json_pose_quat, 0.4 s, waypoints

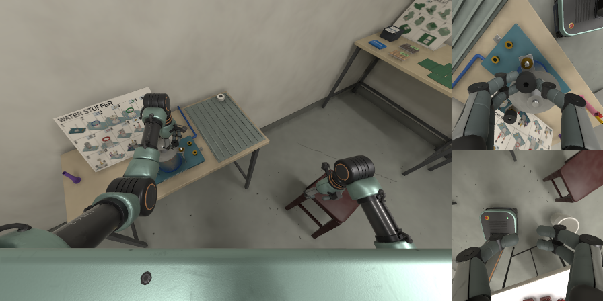R 351 -347 970, 1 0 -100, 7 -100 0, 26, tips 0 -22 130, 12 21 131, -12 21 131. L 590 232 982, 0 0 -100, -96 27 0, 24, tips 0 20 145, 12 -22 146, -12 -20 146. Base. Head 0 57. Camera 123 -1 1654, 54 0 -84, 0 -100 0
{"right": {"position": [0.351, -0.347, 0.970], "rotation": [0.002, -0.999, -0.036, -0.004], "gripper": 0.026, "thumb": [0.000, -0.022, 0.130], "index": [0.012, 0.021, 0.131], "middle": [-0.012, 0.021, 0.131]}, "left": {"position": [0.590, 0.232, 0.982], "rotation": [0.001, 0.606, -0.795, 0.002], "gripper": 0.024, "thumb": [0.000, 0.020, 0.145], "index": [0.012, -0.022, 0.146], "middle": [-0.012, -0.020, 0.146]}, "base": [0.000, 0.000, 0.000], "head": [0.001, 1.001]}

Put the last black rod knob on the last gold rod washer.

{"right": {"thumb": [0.000, -0.023, 0.130]}, "left": {"position": [0.587, 0.221, 0.980], "gripper": 0.009, "thumb": [0.000, 0.005, 0.139], "index": [0.012, -0.010, 0.142], "middle": [-0.012, -0.009, 0.142]}}
